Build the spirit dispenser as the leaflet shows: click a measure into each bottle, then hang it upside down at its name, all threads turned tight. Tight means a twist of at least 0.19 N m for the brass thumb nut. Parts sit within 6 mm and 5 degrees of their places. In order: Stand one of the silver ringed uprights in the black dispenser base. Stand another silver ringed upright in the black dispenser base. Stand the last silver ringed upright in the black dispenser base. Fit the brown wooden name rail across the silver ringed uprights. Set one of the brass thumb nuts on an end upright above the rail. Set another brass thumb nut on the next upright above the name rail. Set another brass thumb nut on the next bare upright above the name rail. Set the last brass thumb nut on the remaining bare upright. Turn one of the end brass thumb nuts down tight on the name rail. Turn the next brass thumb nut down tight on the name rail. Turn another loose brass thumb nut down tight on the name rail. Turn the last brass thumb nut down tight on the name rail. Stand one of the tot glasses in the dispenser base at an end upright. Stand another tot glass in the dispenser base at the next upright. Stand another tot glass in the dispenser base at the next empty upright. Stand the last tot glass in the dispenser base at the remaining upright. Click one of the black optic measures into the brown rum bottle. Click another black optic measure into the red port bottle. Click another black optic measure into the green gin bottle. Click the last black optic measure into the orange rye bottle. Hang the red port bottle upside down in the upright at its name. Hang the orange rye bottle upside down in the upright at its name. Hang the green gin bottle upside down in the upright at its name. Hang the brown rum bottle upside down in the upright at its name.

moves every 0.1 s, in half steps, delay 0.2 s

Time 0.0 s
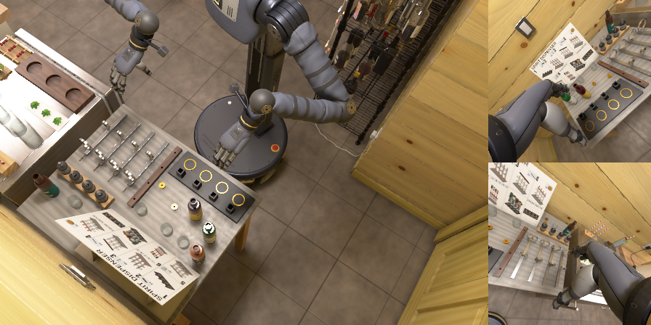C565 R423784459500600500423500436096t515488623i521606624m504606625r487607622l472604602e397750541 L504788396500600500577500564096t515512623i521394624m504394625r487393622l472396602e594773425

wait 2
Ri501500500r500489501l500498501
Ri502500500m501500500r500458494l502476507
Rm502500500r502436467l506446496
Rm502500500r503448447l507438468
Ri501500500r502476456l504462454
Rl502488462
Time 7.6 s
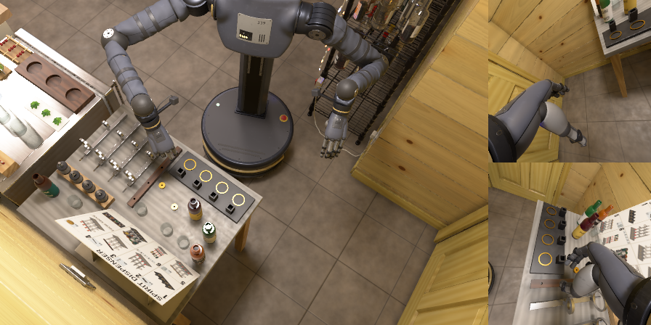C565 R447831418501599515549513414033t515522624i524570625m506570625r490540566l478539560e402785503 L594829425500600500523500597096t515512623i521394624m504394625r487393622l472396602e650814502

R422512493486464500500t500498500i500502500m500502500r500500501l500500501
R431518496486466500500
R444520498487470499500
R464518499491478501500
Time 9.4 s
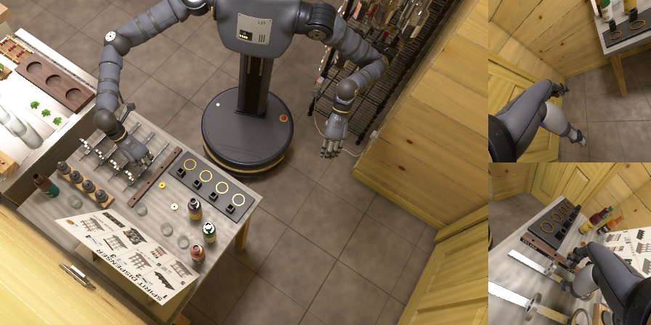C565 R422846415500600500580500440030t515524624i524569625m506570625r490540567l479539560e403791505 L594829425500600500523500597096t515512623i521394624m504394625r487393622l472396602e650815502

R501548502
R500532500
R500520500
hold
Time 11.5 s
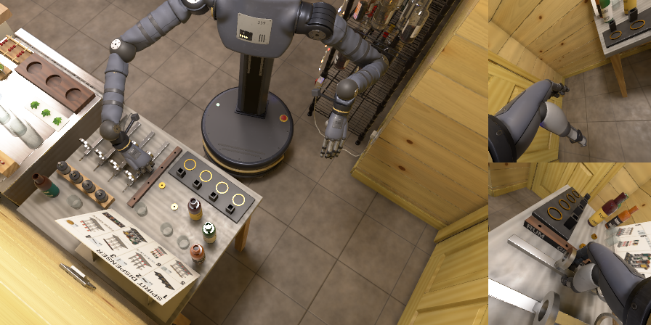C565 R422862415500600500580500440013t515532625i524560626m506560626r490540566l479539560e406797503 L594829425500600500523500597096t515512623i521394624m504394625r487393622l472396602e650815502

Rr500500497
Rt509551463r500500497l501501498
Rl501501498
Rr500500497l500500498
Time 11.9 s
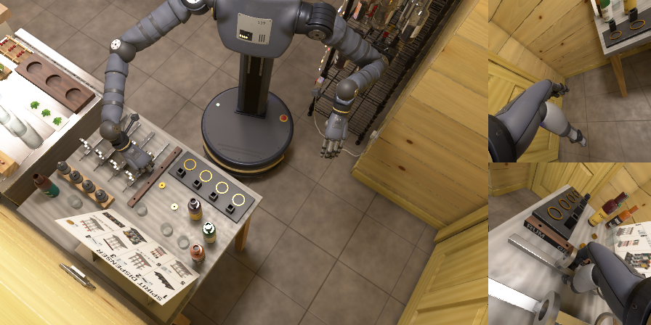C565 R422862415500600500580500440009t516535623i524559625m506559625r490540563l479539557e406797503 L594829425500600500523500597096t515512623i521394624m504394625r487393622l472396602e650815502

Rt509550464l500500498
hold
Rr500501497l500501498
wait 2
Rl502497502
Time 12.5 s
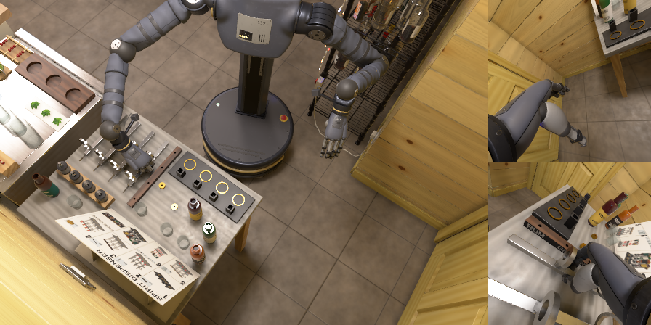C565 R422862415500600500580500440009t515535623i524559625m506559625r490540559l479540553e406797503 L594829425500600500523500597096t515512623i521394624m504394625r487393622l472396602e650815502

hold
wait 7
R500492500
R502480499498500501500
R512458492494498502500
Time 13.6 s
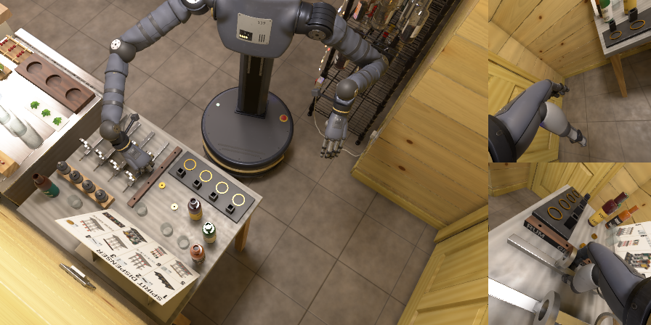C565 R422862415500600500580500440009t516535623i524559625m506559625r490541557l480538554e406797503 L594829425500600500523500597096t515512623i521394624m504394625r487393622l472396602e650815502

R525442487489498505500
R542434476481496507500 L501500502
R560434464475494509500
R573436458470494512500e497484495
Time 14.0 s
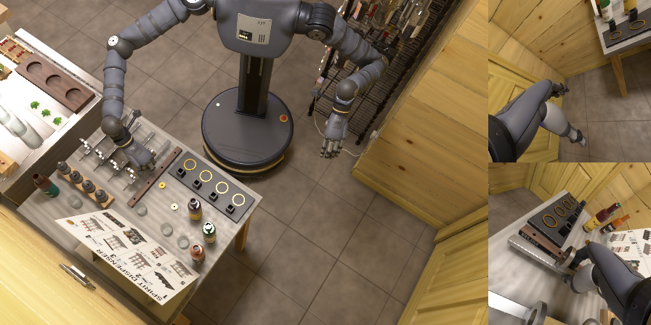C565 R426852413497600494581499441009t516535623i524559625m506559625r490541557l480538554e404795505 L594829425500600500523500597096t515512623i521394624m504394625r487393622l472396602e650815502

R577442458465496513500e499486491
R579446459464496514500
R581448460463498516500
R583448459462502519500
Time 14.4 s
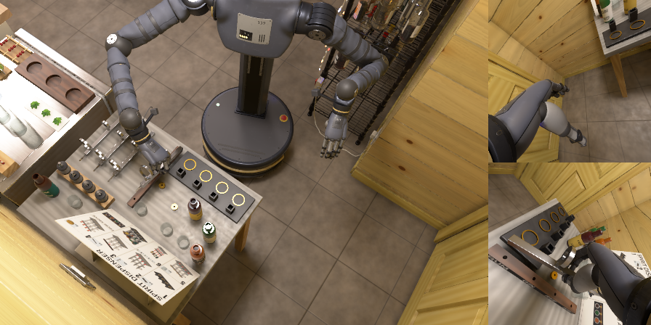C565 R442839402489595470584493446009t516535623i524559625m506559625r490541557l480538554e403792504 L594829425500600500523500597096t515512623i521394624m504394625r487393622l472396602e650814502

R583450459462504519500
R585454458462506522500
R586456457460508523500
R586458457460510523500
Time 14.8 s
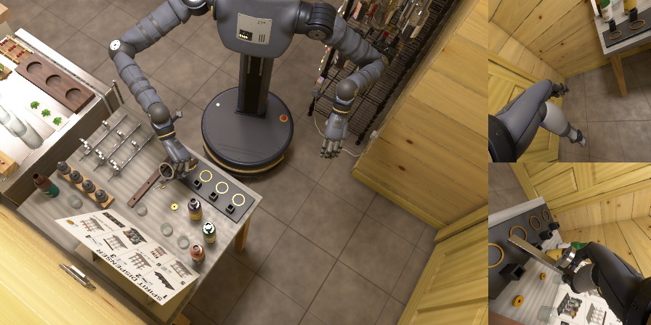C565 R460827392475580445584490447009t516535623i524559625m506559625r490541557l480538554e407793498 L594829425500600500523500597096t515512623i521394624m504394625r487393622l472396602e650814502

R587462454458514524500
R588470451458516524500
R588478451458516524500
R585490451458516524500
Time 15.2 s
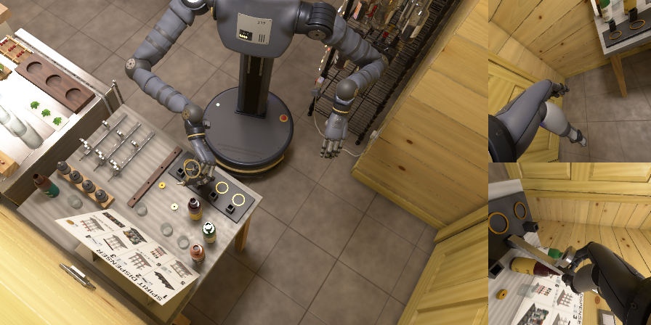C565 R479818381458554427582488443009t516535623i524559625m506559625r490541557l480538554e420803487 L594829425500600500523500597096t515512623i521394624m504394625r487393622l472396602e650814502

R578502455463516524500
R558512468471512518500e579528478
R533518481481506512500e547516489
R511512491493502507500
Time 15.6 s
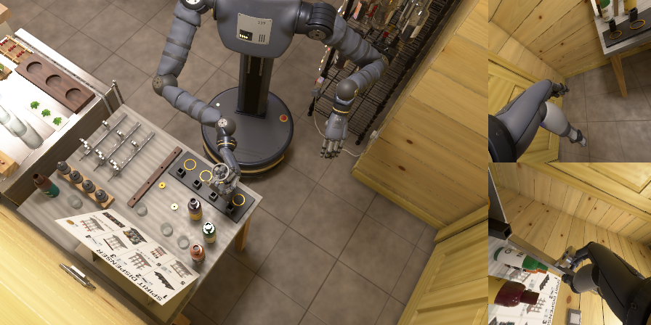C565 R496815371443524422577484439009t516536623i524559625m507559625r490541557l480538554e444814477 L594829425500600500523500597096t515512623i521394624m504394625r487393622l472396602e650814502

R502504499
hold
hold
hold
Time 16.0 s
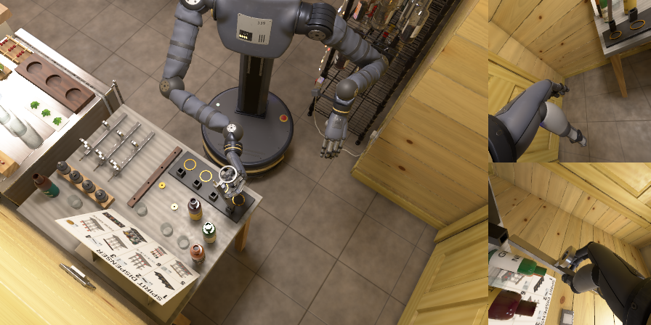C565 R499816369441517421577483438009t516536623i524559625m507559625r490541557l480538554e450816476 L594829425500600500523500597096t515512623i521394624m504394625r487393622l472396602e650815502

R496496500500498500500
R493494500502496499500
R496500500501496497500
R498508501
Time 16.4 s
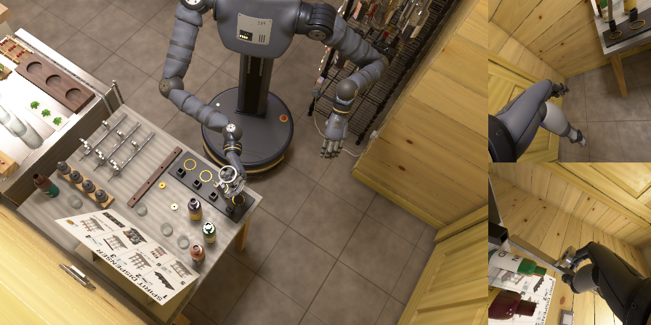C565 R499816369441517421578484439009t516536623i524559625m507559625r490541557l480538554e450816476 L594829425500600500523500597096t515512623i521394624m504394625r487393622l472396602e650815502

R500512500
R500510500
R501506502
R501504502
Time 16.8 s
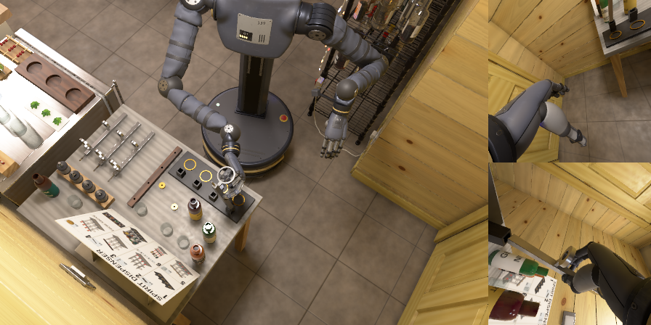C565 R498818369443518420578483440009t516536623i524559625m507559625r490541557l480538554e449816477 L594829425500600500523500597096t515512623i521394624m504394625r487393622l472396602e650815502

R497502502
R493502500
R490500499
R490500499
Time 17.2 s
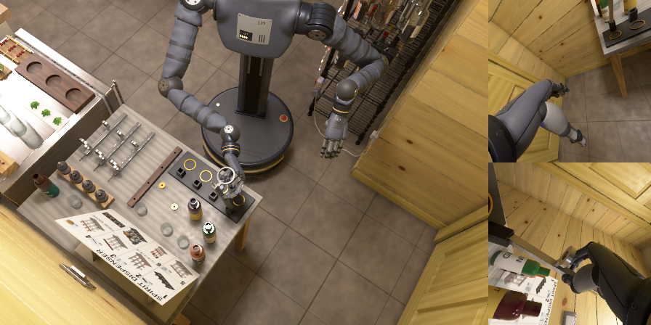C565 R498819369443518420578483440009t516535623i524559625m507559625r490541557l480538554e449817477 L594829425500600500523500597096t515512623i521394624m504394625r487393622l472396602e650815502

R491500501
R491500501
R488500500
R490500499499500503500
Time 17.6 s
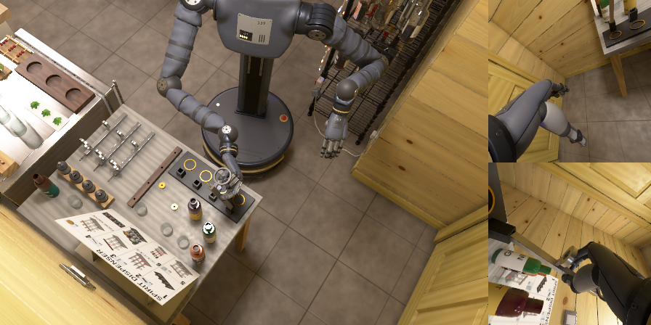C565 R496819369443518420578483440009t517536623i524560625m506559625r490541557l480538554e447817478 L594829425500600500523500597096t515512623i521394624m504394625r487393622l472396602e650815502

R498502501499500506500
R508506502499500510500
R523508502500500514500
R533506503497500518500
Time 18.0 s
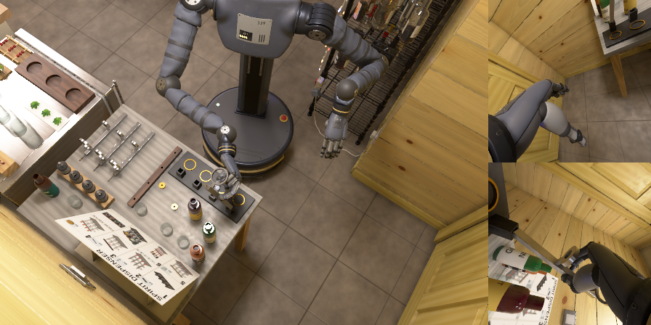C565 R495820369442516420579484440009t517535624i524560625m506559625r490541557l480538554e446817478 L594829425500600500523500597096t515512623i521394624m504394625r487393622l472396602e650815502

R534508505497500521500
R533510503498500520500
R527510502498500515500
R522506500499500513500
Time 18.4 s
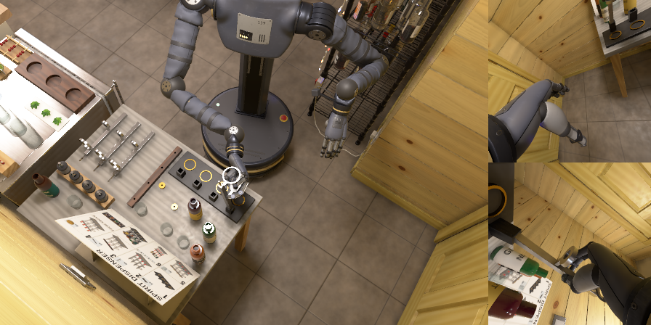C565 R502821370441506420580495440009t517535623i524559625m506559625r490541557l480538554e451817477 L594829425500600500523500597096t515512623i521394624m504394625r487393622l472396602e650815502

R510502501
R506498501
R501498502
hold
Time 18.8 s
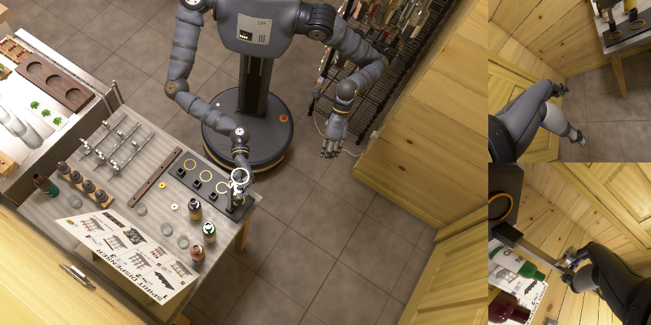C565 R505822370440501420580501440009t516535623i524559625m507559625r490541557l480538554e455817475 L594829425500600500523500597096t515512623i521394624m504394625r487393622l472396602e650815502

R500500500
R500506500
R500514500
R500524500499500498500
R500528500
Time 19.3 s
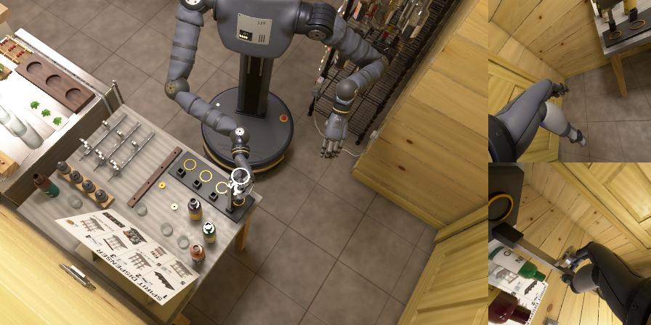C565 R505822370440502420580500440009t516535623i524559625m507559625r490541557l480538554e455817475 L594829425500600500523500597096t515512623i521394624m504394625r487393622l472396602e650815502

R500522500e501502502
R500512500
R500504500
hold
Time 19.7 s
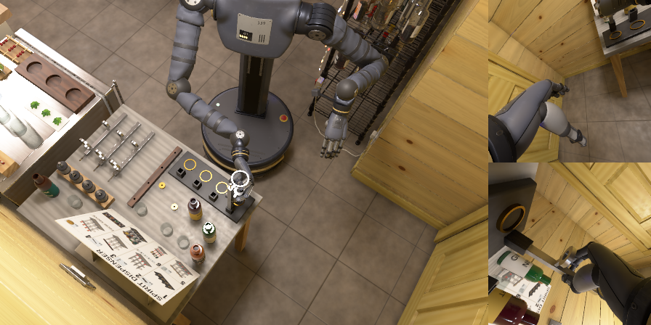C565 R505828370440502420580500440009t516535623i524559625m507559625r490541557l480538554e456819476 L594829425500600500523500597096t515512623i521394624m504394625r487393622l472396602e650815502

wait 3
Rt504529487i497484494m499486493l499500500
Rt501500500i500499500m500499500l500500501
Rt500499500i500501500m500501500l501500500
Rt500498500i500503500m500502500l501500500
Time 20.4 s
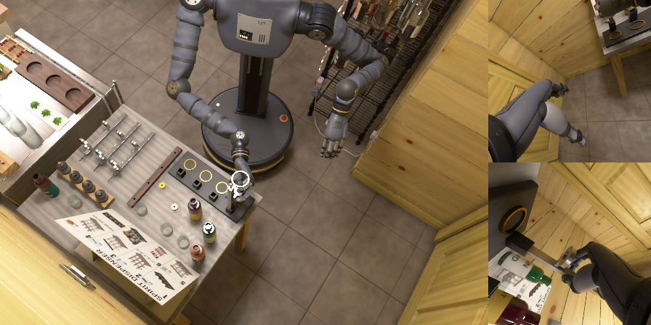C565 R506828370440501420580500440010t516535624i524560626m507560625r490541557l479538554e456819476 L594829425500600500523500597096t515512623i521394624m504394625r487393622l472396602e650815502

Rt500498499i500504499m500504499
Rt500493500i500508500m500508500r500500502l500500501
R498500501t500491500i499508500m500510500r500500504l500500502
Rt500493500i499505500m500505500r500499503l500501504
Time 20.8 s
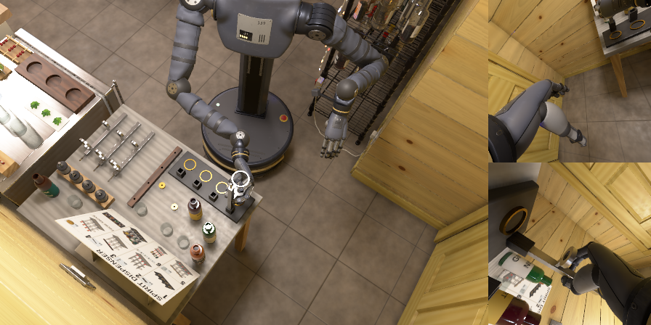C565 R505829370440502420580500440017t516531624i524563625m507563625r490541557l479538554e456819476 L594829425500600500523500597096t515512623i521394624m504394625r487393622l472396602e650815502

Rt500497500
Rr500500502
Rr500500502
Rl500500501
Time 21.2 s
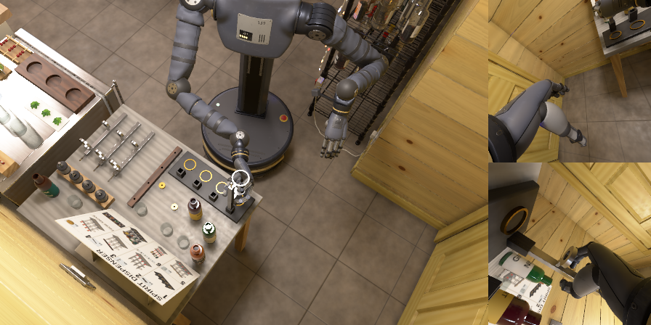C565 R505829370440502420580500440031t515524624i524569625m507570625r490540561l479538558e456819476 L594829425500600500523500597096t515512623i521394624m504394625r487393622l472396602e650815502

Rr500500502
Rr500500502l500501501
hold
Rr500500502
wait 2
R508500509
R515498519
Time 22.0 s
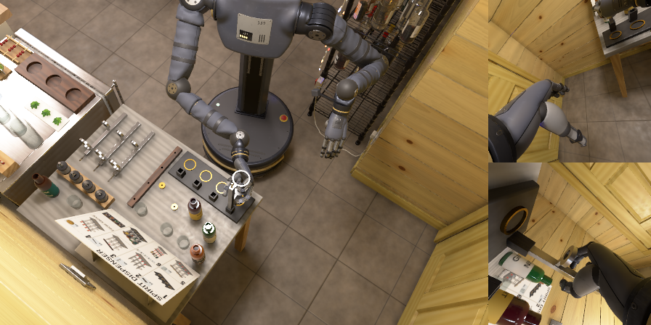C565 R505829370440502420580500440031t515524624i524569625m507570625r491540565l479539559e456819476 L594829425500600500523500597096t515512623i521394624m504394625r487393622l472396602e650815502

R525498536
R535500547
R542498554
R539498558502500499500
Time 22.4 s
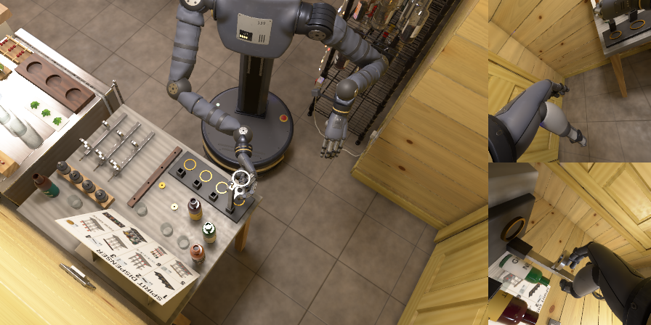C565 R510829376440502420580500440031t515524624i524569625m507570625r491540566l479539559e456821478 L594829425500600500523500597096t515512623i521394624m504394625r487393622l472396602e650815502

R525496558511502495500e500512514
R503492557520502490500e487506513
R467490549530504483500e463502516
R433490543538506481500e444496517
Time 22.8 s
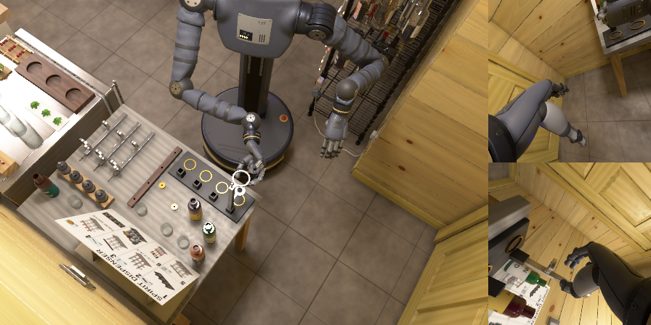C565 R516828388440508420580501440031t515524624i524569625m507570625r491540566l479539559e458825481 L595829425500600500523500597096t515512623i521394624m504394625r487393622l472396602e650815502

R412490537540506481500e433488517
R404494532539506483500e426482518
R401496530537506484500
R400498528535506485500
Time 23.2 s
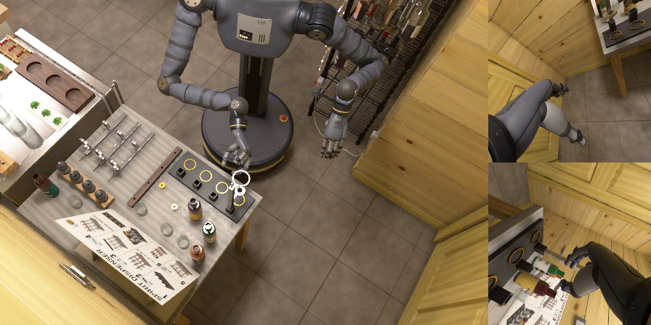C565 R501827398441537429579507438031t515524624i524569625m507570625r491540566l479539559e446824485 L594829425500600500523500597096t515512623i521394624m504394625r487393622l472396602e650815502

R398498527534506483500
R398500527533504481500
R400502526530504481500
R400504526529504482500
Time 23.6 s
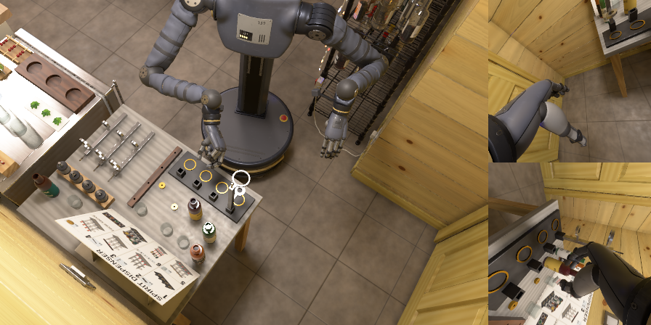C565 R479828405445562444578514438031t515524624i524569625m507570625r491540566l479539559e430818491 L594829425500600500523500597096t515512623i521394624m504394625r487393622l472396602e650815502

R400506526528504480500
R398506527527504478500
R400506528527502478500
R400506528525502477500
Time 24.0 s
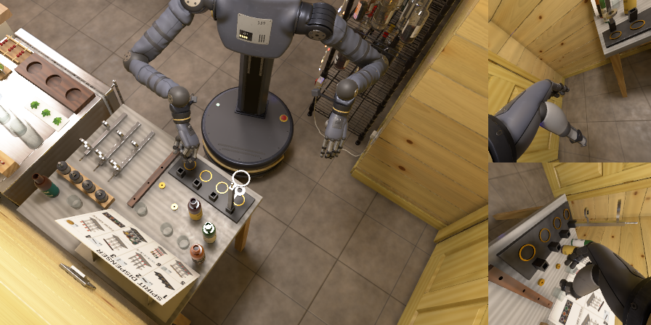C565 R457830412454580461578515440031t516524624i524569625m507570625r491540566l479539559e415811501 L594829425500600500523500597096t515512623i521394624m504394625r487393622l472396602e650815502

R398504527523502473500
R398504527522502474500
R398506527521502473500
R398508527521502470500
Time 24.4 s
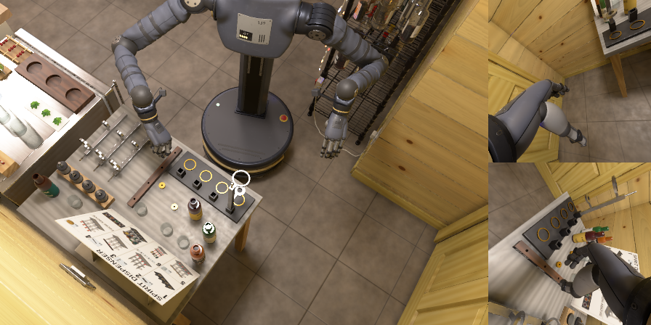C565 R435831418470593477580511441031t515524624i524569625m507570625r491540566l479539559e405804512 L594829425500600500523500597096t515512623i521394624m504394625r487393622l472396602e650815502

R404512523521502470500
R416516520521502473500
R440518514518502479500
R465520508513502487500
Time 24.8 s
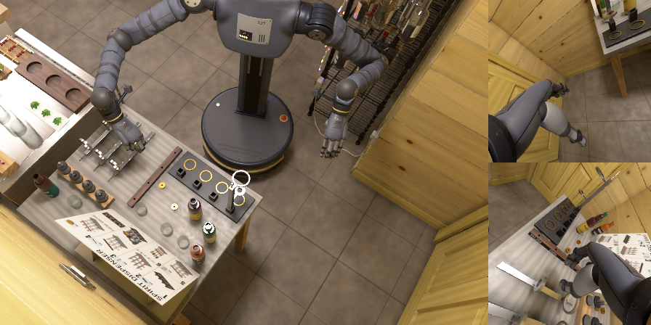C565 R414834425491599492581502441031t515524624i524569625m507570625r491540566l479539559e401799517 L594829425500600500523500597096t515512623i521394624m504394625r487393622l472396602e650815502

R485512502
hold
hold
R500500500500500500500
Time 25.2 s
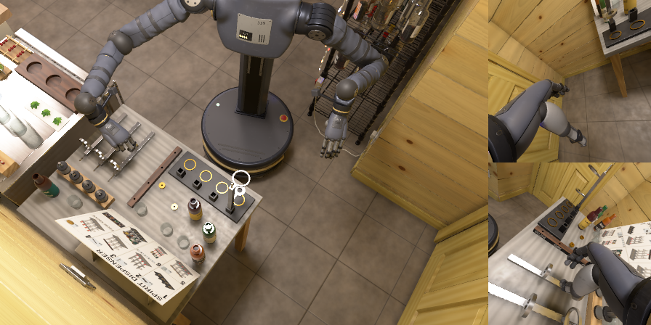C565 R407837426500600500580500440031t515524624i524569625m507570625r491540566l479539559e402799514 L594829425500600500523500597096t515512623i521394624m504394625r487393622l472396602e650815502

R500500500
hold
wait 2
R500510500
R500524500
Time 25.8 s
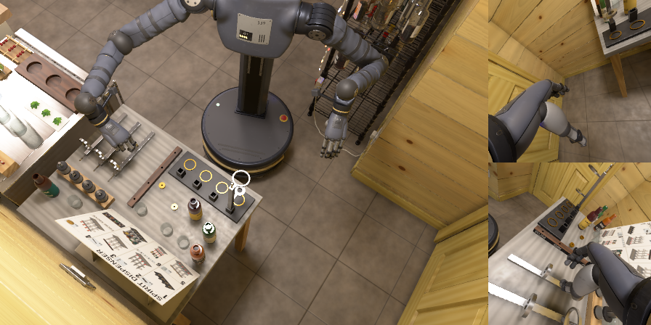C565 R407837426500600500580500440031t515524624i524569625m507570625r491540566l479539559e402799514 L594829425500600500523500597096t515512623i521394624m504394625r487393622l472396602e650815502

R500544500
R500560500
R502568499
R502568499
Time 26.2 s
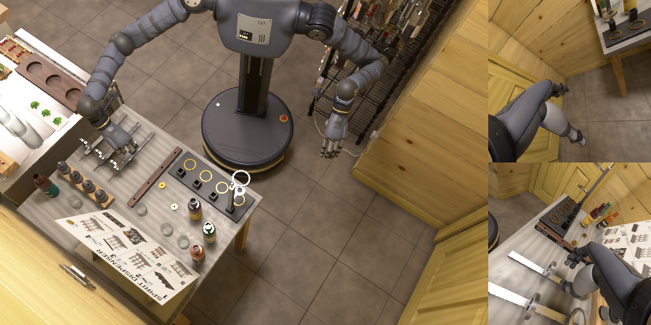C565 R407844426500600500580500440031t515524624i524569625m507570625r491540566l479539559e403801514 L594829425500600500523500597096t515512623i521394624m504394625r487393622l472396602e650815502

R500560500
R500548500
R498532501
R501518502
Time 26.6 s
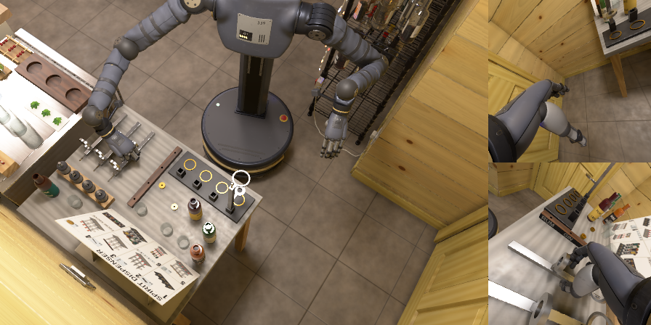C565 R408858426500600500580500440031t515524624i524569625m507570625r491540566l479539559e406806513 L594829425500600500523500597096t515512623i521394624m504394625r487393622l472396602e650815502

R500508500
hold
hold
hold
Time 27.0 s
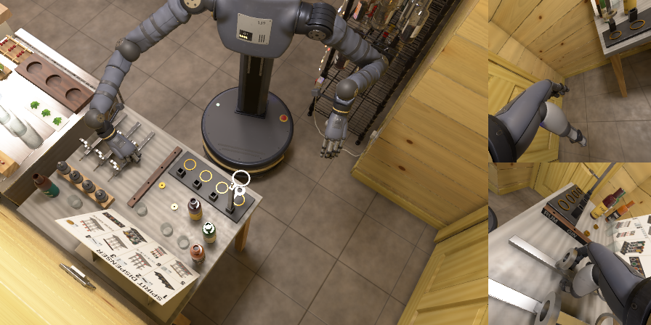C565 R407862426500600500580500440031t515524624i524569625m507570625r491540566l479539559e407808513 L594829425500600500523500597096t515512623i521394624m504394625r487393622l472396602e650815502

hold
Rt500504500i500496500m500496500
hold
Ri500496500m500496500
Rt499503500i500496500m500496500
Ri500496500m500496500
Rt500503500i500496500m500496500
